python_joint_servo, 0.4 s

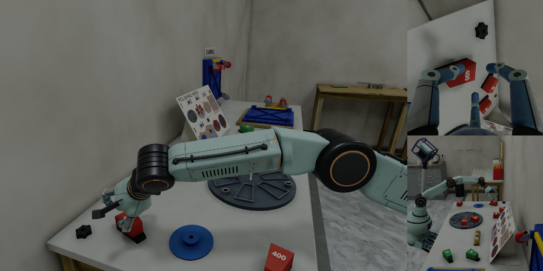R joints -20 46 41 -38 52 85, 775 163 84, 62 -24 -75, 44 -69 58, 64, tips 0 -30 146, 28 16 147, -50 29 146. Torso joints 87. Base. Camera 396 573 499, 31 -88 -36, -94 -34 0
arm.servo_j([-0.355, 0.808, 0.717, -0.669, 0.916, 1.484])
arm.gripper.move(0.064)
arm.move_thumb(0.000, -0.030, 0.146)
arm.move_index(0.028, 0.016, 0.147)
arm.move_middle(-0.050, 0.029, 0.146)
torso.move(0.087)
base.move(0.000, 0.000, 0.000)

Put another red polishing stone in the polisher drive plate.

arm.servo_j([-0.354, 0.790, 0.765, -0.687, 0.879, 1.504])
